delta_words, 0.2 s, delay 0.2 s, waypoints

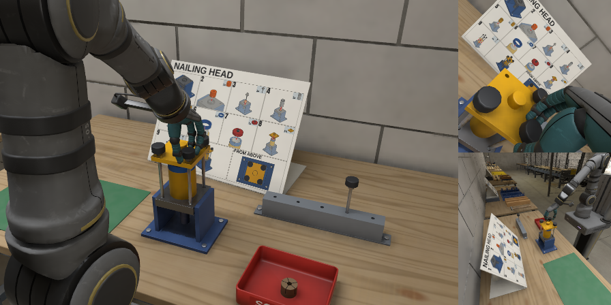R -80 385 719, 0 100 -1, 51 1 86, 31, tips 13 18 104, 20 61 106, 5 61 106. Base. Camera 605, 0 47 88, 100 0 0

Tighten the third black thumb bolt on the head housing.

R right 1 up 1 away 1 ccw 30 open 1t500500500i500500500m500500500 B499500500
